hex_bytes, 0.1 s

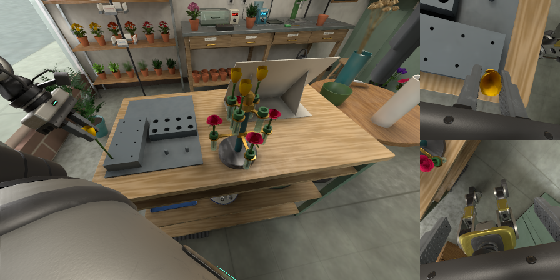R 227 63 122, 0 100 0, 87 0 -50, 110. L -346 312 308, 42 91 7, 17 0 -98, 23. Base. Head 30 48. Camera 485, 0 74 67, 100 0 0

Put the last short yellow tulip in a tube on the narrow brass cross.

800800800800800800000874812750800800800CD1800800800800800
